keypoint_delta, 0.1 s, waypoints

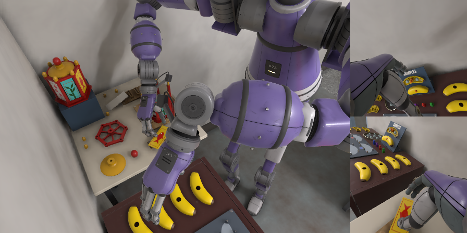R -128 746 610, 30 94 -15, -49 1 -87, 57, tips 15 11 124, 23 82 125, 6 83 125, -10 40 66. L -68 518 244, 0 100 0, 61 0 79, 96, tips 15 12 123, 21 -106 124, 4 -106 125, -13 -107 122. Base. Camera 1632, -6 75 66, 100 8 0

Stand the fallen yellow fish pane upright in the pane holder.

R501502507509498484482499491t499499500i500500500r500500499 L500499500 B500500500
